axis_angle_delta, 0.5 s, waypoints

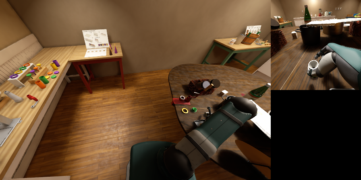R 454 -532 46, 68 -10 -73, -16 -99 0, 31, tips 15 15 124, 15 78 126, 6 43 74. Base. Camera 19 174 846, 68 1 -74, 2 -100 0

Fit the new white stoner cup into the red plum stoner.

position: 0.0 -0.2 -1.6; rotation: -0.71 -0.01 -0.70 0.3; gripper: 0.6; thumb: 0.1 1.9 -0.3; index: 0.2 -2.0 -0.3; middle: 0.0 0.0 -0.3
base: 0.0 0.0 0.0
